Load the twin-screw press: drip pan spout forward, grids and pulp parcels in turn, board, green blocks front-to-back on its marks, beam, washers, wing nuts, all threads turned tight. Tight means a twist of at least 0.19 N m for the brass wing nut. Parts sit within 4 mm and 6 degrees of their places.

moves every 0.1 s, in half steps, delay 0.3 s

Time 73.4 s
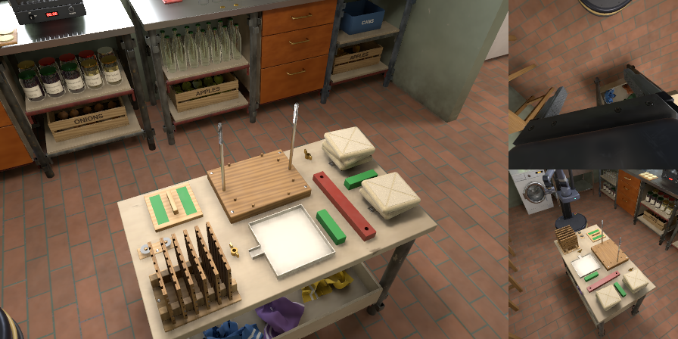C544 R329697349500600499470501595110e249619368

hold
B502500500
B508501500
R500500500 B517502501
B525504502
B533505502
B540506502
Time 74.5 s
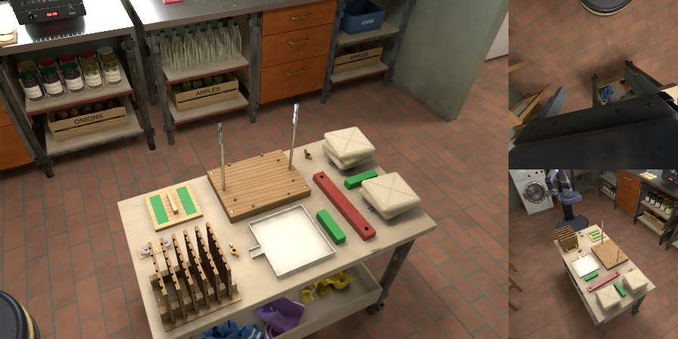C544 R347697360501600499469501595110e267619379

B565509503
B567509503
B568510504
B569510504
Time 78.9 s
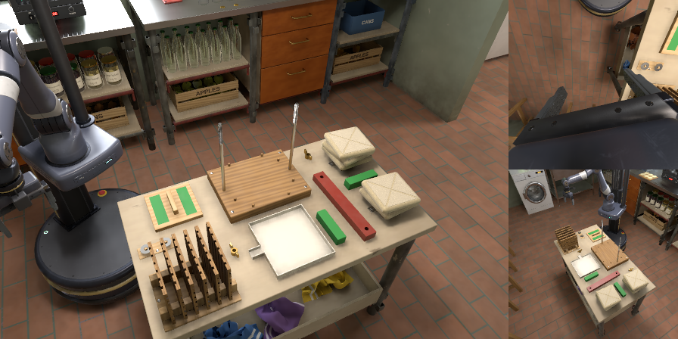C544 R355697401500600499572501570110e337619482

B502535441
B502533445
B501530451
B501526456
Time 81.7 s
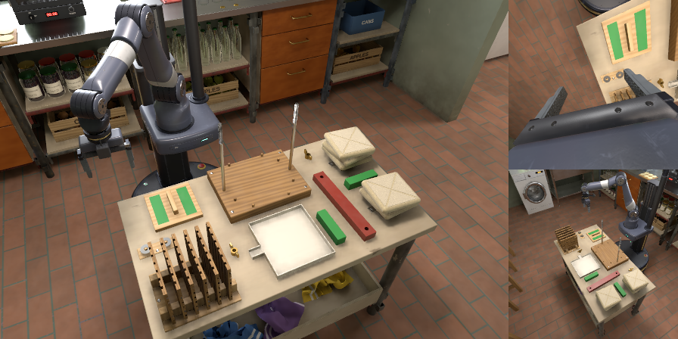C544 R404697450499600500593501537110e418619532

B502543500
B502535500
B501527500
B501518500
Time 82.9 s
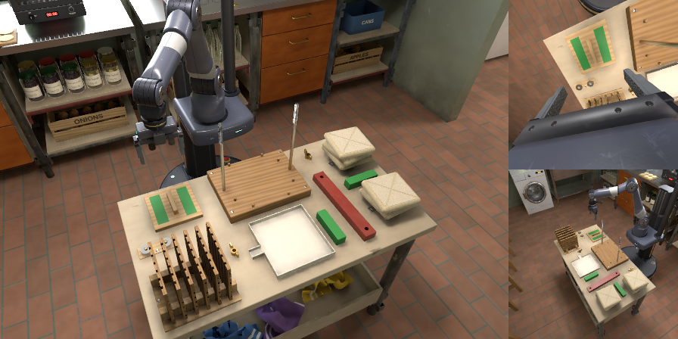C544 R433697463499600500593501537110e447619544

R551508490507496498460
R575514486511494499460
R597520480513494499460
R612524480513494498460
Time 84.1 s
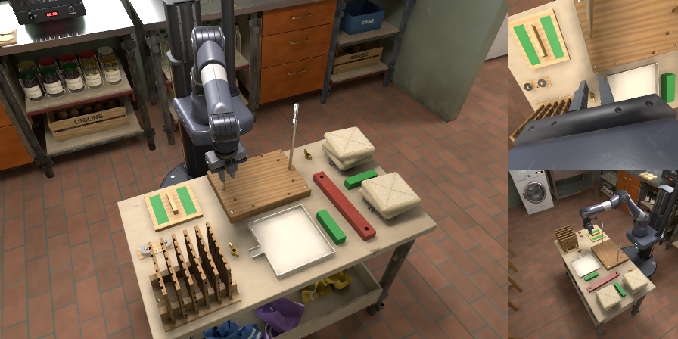C544 R489711453497598519589494546022e470636522

R613542484495500503500
R610546486491500502500
R612550486490500499500
R612554486488502499500
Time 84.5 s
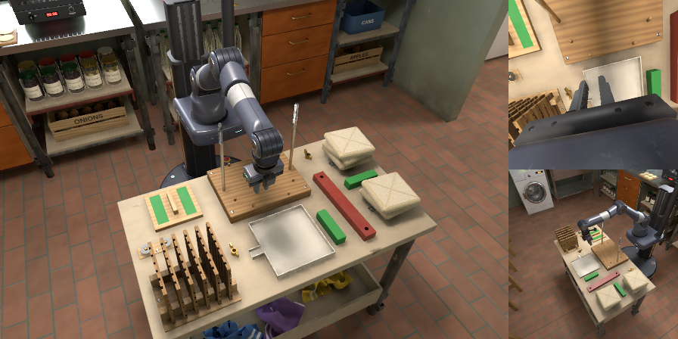C544 R515720449494598519588497547022e484650515

R608556485487504496500
R606560487485504496500
R590562490483504493500
R571558493486504492500
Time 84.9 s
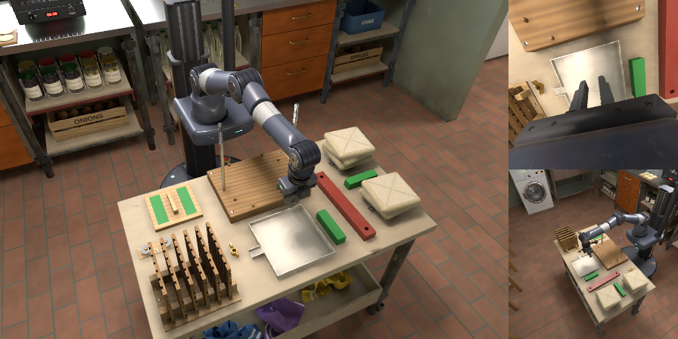C544 R540732446495599510589500546022e498668512

R547548495490504493500
R526542495
R511526497497500497500
R500516500
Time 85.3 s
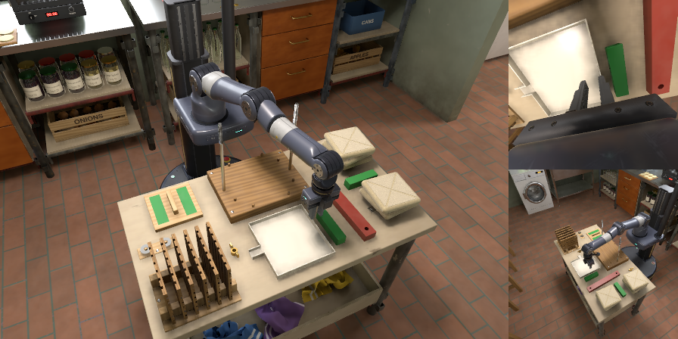C544 R557745445499600501590501543022e507682512

R498502501
hold
hold
hold
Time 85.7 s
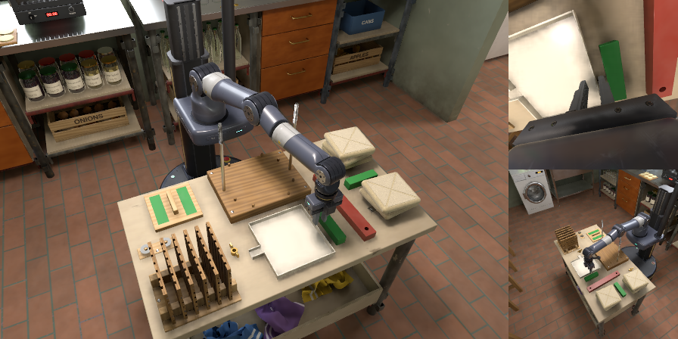C544 R558749444500600499590500543022e507684512

hold
hold
R495496503
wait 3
R498506501
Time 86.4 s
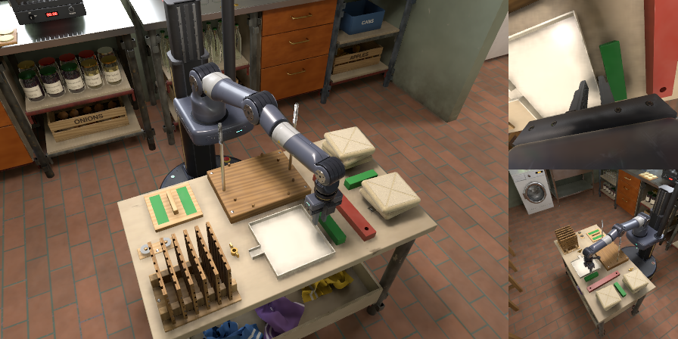C544 R558749444500600499590500543022e507683512

R498514501
R499526502
R501534504
R501536504
R501534504
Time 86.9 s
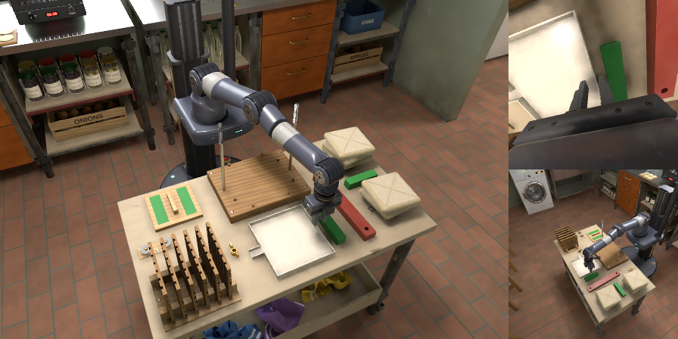C544 R558751444500600499590500543022e507684512

R499528502499500502500
R499518502
hold
R498500501
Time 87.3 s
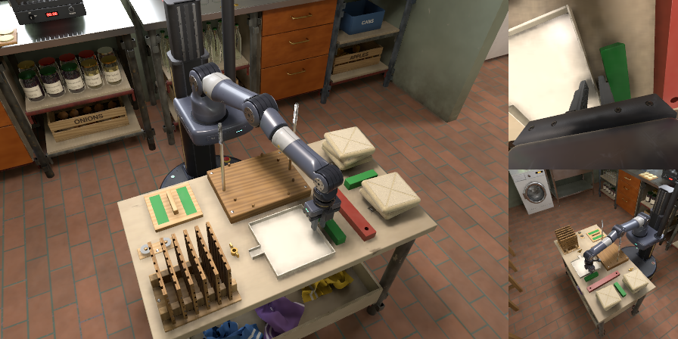C544 R558759445500600500590500543022e508688512

hold
hold
R499498502500500500478
hold
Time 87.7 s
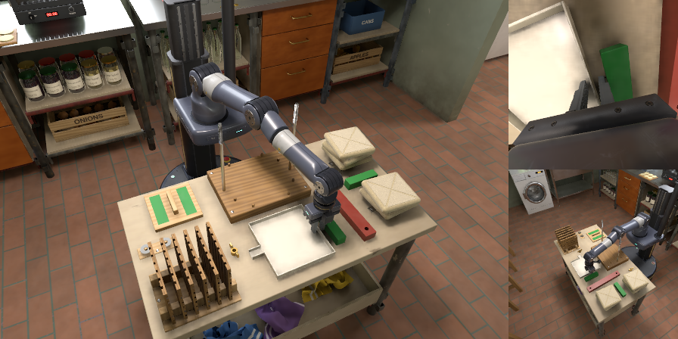C544 R558761445499600499590501543022e508688512

hold
hold
hold
hold
hold
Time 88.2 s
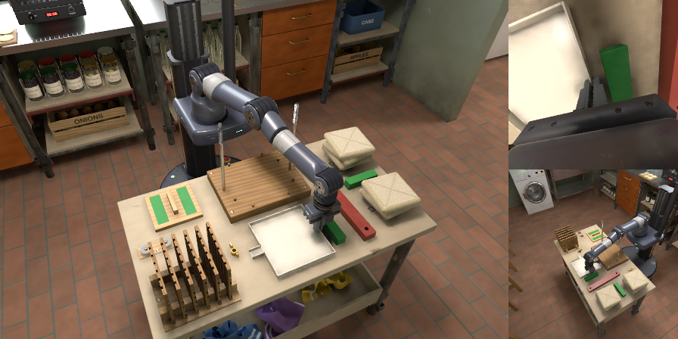C544 R559761445499600499590501543003e508689512

hold
R498492501
R499486502
R498470499
R494454500497500503500
R487432501494502507500
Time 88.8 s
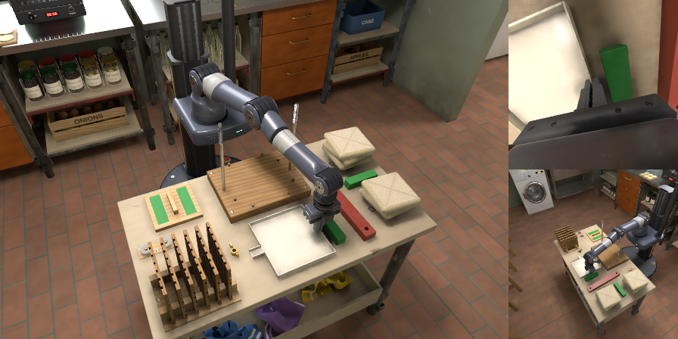C544 R559760445500600500590500543003e508688512

R480416505492506512500
R470402510489508518500
R464392517486508521500
R462386524483508524500
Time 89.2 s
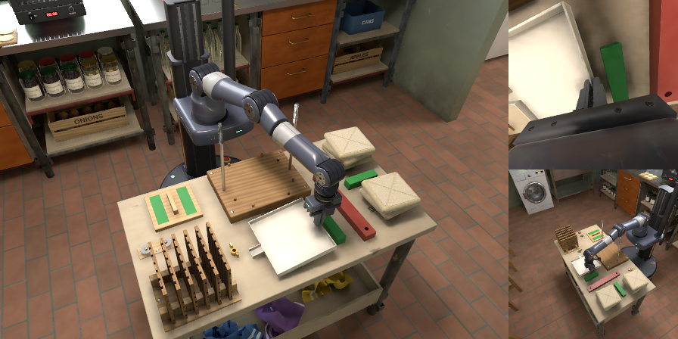C544 R557748445496600497591505541007e507679513

R460384530482510526500
R463394535483510522500
R474436524488508513500
hold
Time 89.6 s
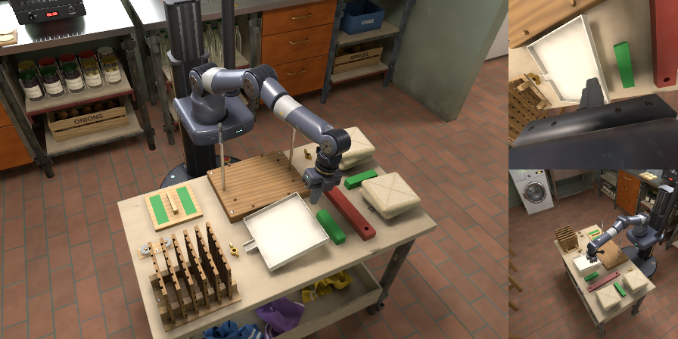C544 R549723450480597486591524533000e506659522

R498500499
hold
hold
R501506498503500497522
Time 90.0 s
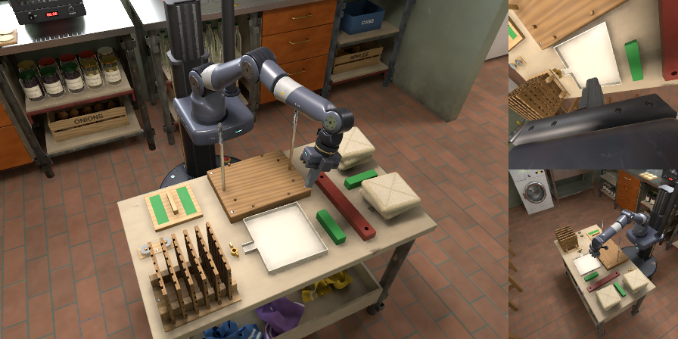C544 R546715452473595482591531528000e505652526

R505520495504498495500
R510542493509496490500
R517560490513494485500
R521578483514492479500
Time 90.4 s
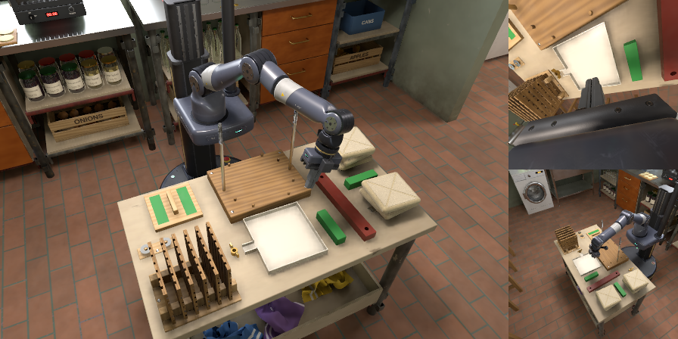C544 R548718452476596484591528530014e505654525

R521588483517492476500
R519588485515494477500
R516578488509496482500
R510558495506498487500
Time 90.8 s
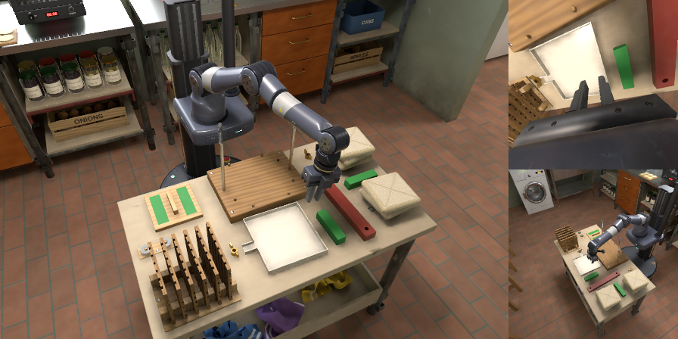C544 R552734449490599494592512536022e505664518

R502542499504498493500
R500524500
R498512499501500498500
R498504499
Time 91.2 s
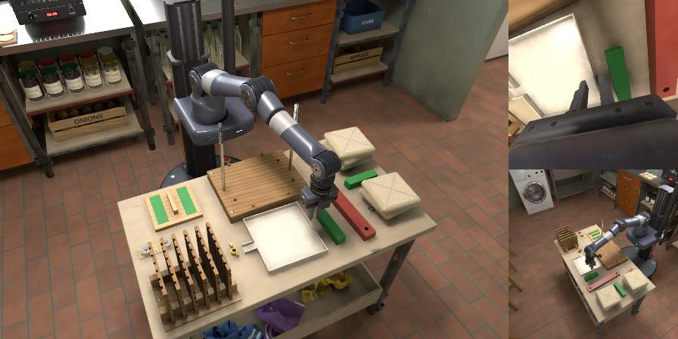C544 R554749447499600499592501539022e505672514

hold
R499498502
hold
hold
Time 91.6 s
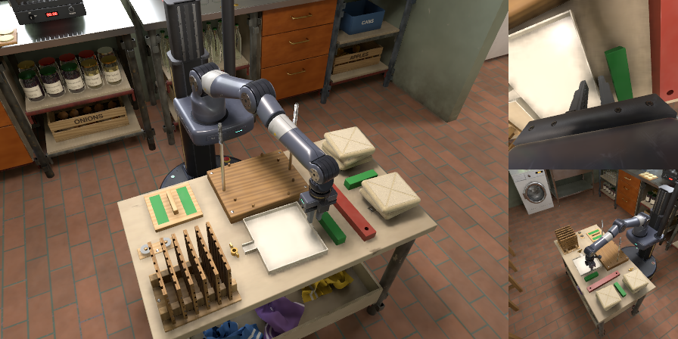C544 R554750447500600500592500539022e505673514

hold
R498504501
R498512501
R498524501
R498532501
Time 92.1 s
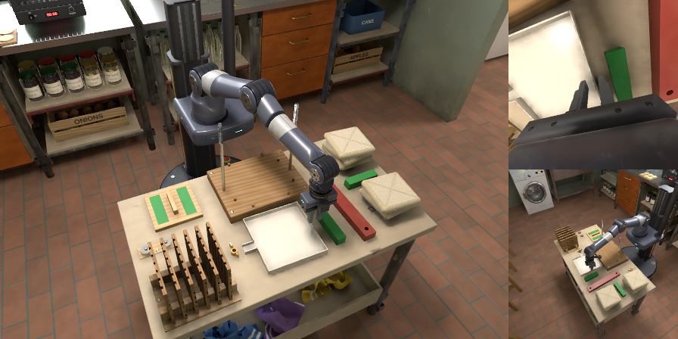C544 R555751447500600499592500539022e505673514

R498536501
R498536501
R498526501
R498516501
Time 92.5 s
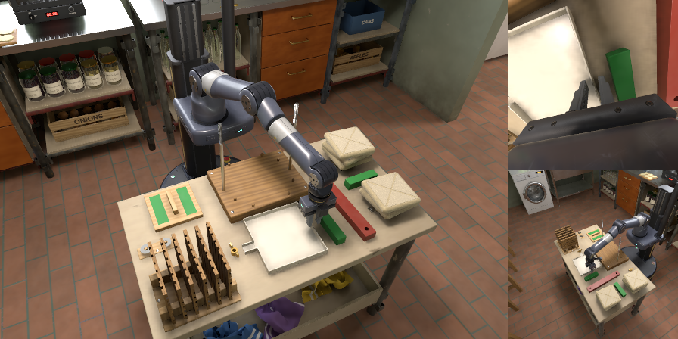C544 R554757447500600500592500539022e506676513

R498508501
hold
hold
hold
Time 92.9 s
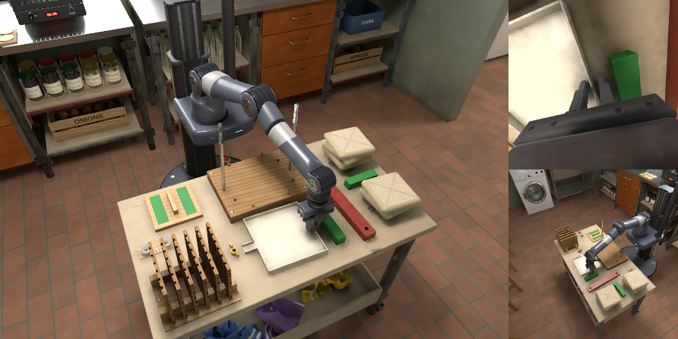C544 R554762447500600499592500539022e506678512

R498498501500500500478
hold
hold
hold
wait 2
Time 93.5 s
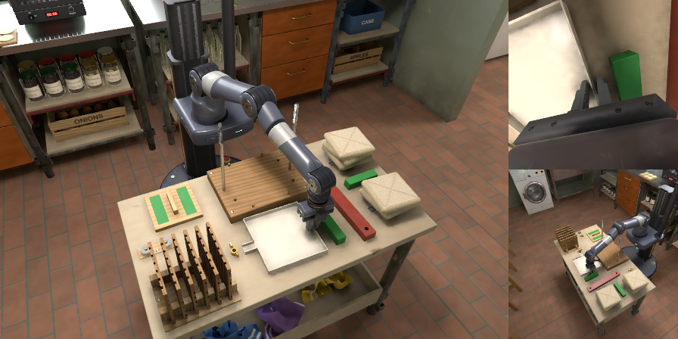C544 R554762447500600500592500539008e506678512

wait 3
R499496502
R499492502
R500486500
R498480499
R496476501
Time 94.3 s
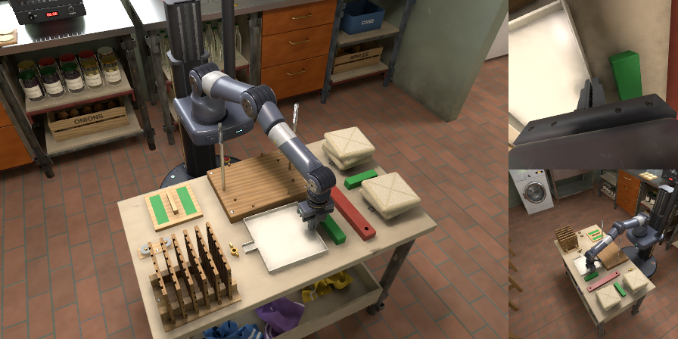C544 R554762447500600500592500539003e506678513

R496476501
R496478501497500503500
R496484499
R498490501499498504500
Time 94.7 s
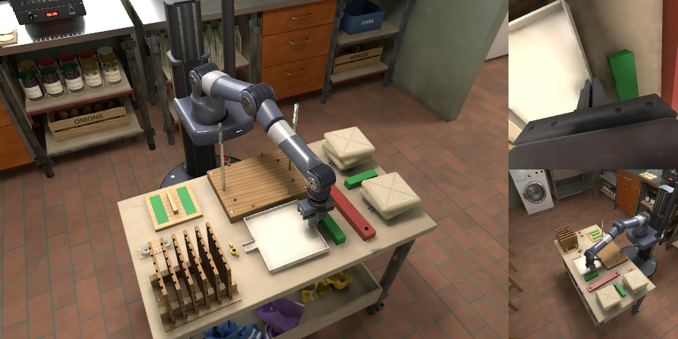C544 R554758447501600500592499539004e505676513

hold
R498496501499500504500
hold
hold
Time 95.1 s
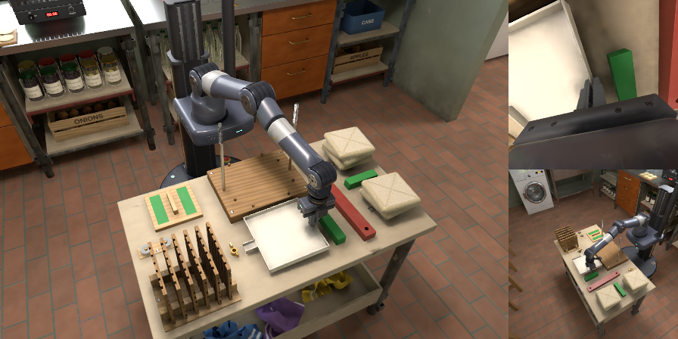C544 R554756447500600500592500540004e505675513

R498492499
R498488499497500503500
R498484499
R498480499496500505500
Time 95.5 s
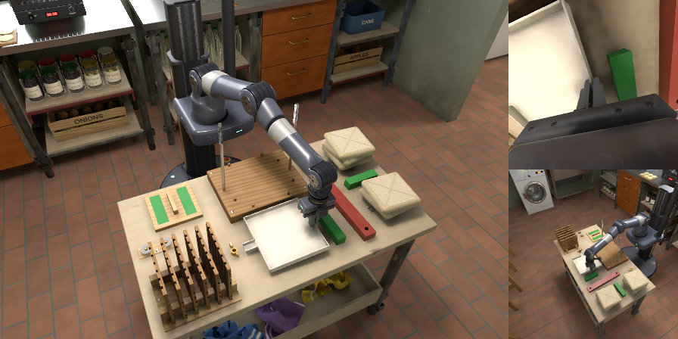C544 R554756447500600500592500539004e505675513

R498478499
R498474499498500506500
R498472499498500506500
R498474501496500505500
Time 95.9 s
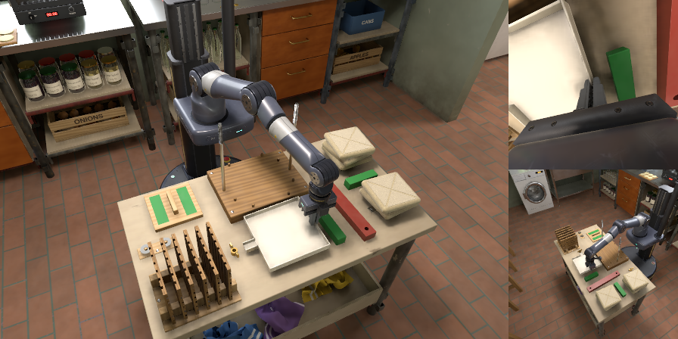C544 R554753447498600498592502539004e506674514

R498474501496500505500
R496474501498500508500
R494476498498504506500
R492480498497510503500
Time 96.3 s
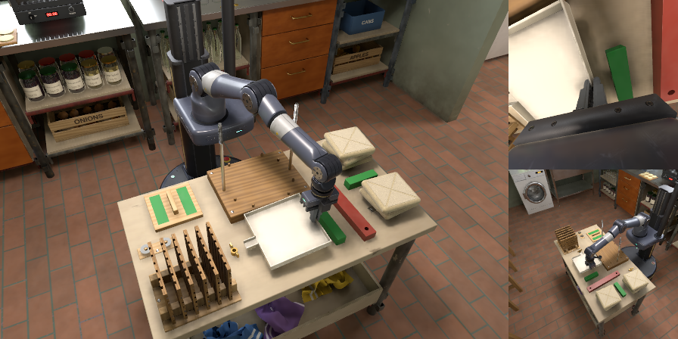C544 R555748446496600497592505539006e506673514

R488484497497518503500
R486488498499526504500
R484492498499530504500
R482492497499530502500
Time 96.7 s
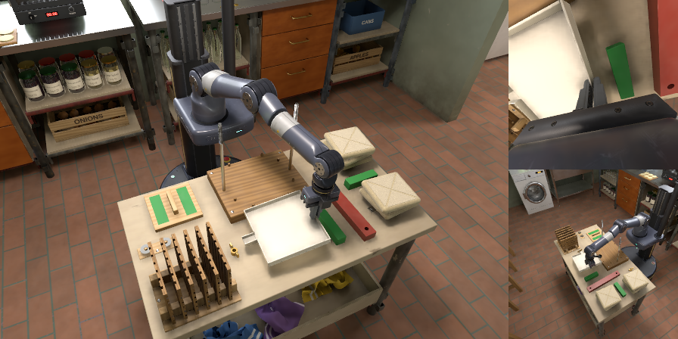C544 R553744446494600497595507532006e506673514

R480492498499534502500
R480494498501536502500
R479494500501536502500
R479494500501536502500
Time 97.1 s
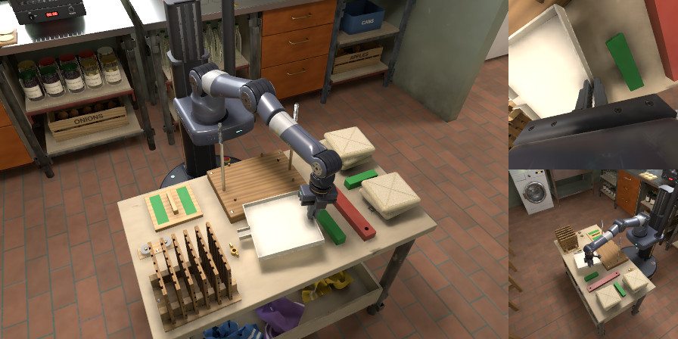C544 R551743444494600497599506510009e504672514

R481494501501536504500
R479496500501536504500
R477496502501536502500
R477496502501536502500
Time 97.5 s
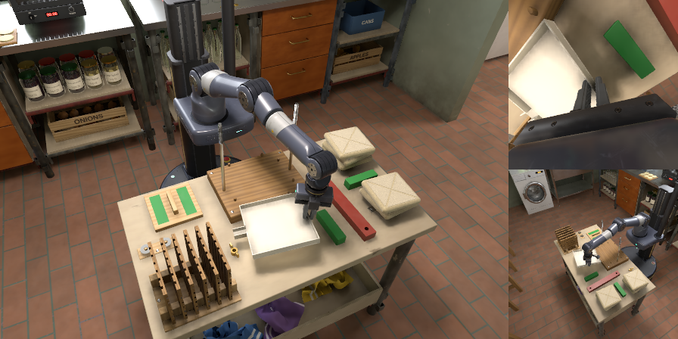C544 R547743443494600499599506486013e503672513

R479498502501536502500
R478498504501536502500
R477498506501538502500
R477498506501538502500
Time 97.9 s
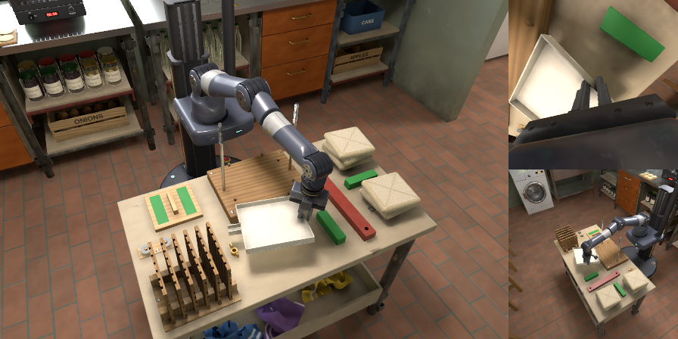C544 R544742442494600500593505463017e501670512

R477500506501538502500
R477500506503538503500
R477502508504540501500
R479500507502540501500
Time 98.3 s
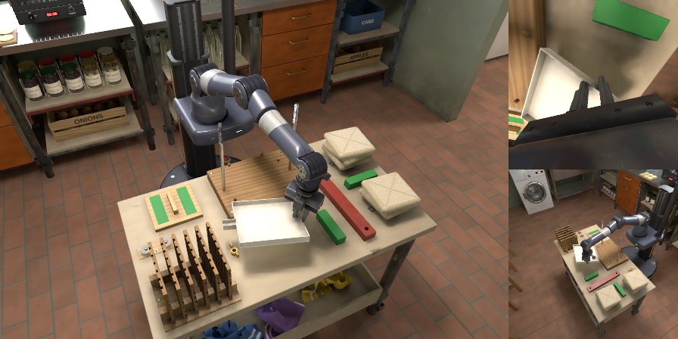C544 R540742442495600501581505442023e498667512

R478498510500538500500
R471500515499534502500
R463500527501532502500
R453506541505530506500
